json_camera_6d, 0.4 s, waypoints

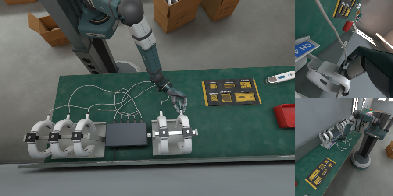R 186 73 828, 11 99 -13, 99 -11 -3, 0, tips 16 36 123, 16 57 126, 6 45 62. Base. Camera 989, -3 -33 -94
{"arm": {"position": [0.186, 0.073, 0.828], "rotation": [0.040, 0.130, 0.991, 0.993, -0.112, -0.025], "gripper": 0.000, "thumb": [0.016, 0.036, 0.123], "index": [0.016, 0.057, 0.126], "middle": [0.006, 0.045, 0.062]}, "base": [0.000, 0.000, 0.000]}

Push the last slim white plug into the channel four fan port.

{"arm": {"position": [0.186, 0.069, 0.830], "rotation": [0.039, 0.128, 0.991, 0.993, -0.112, -0.024], "gripper": 0.000, "thumb": [0.019, 0.070, 0.107], "index": [0.024, 0.021, 0.106], "middle": [0.006, 0.045, 0.062]}, "base": [0.000, 0.000, -0.001]}
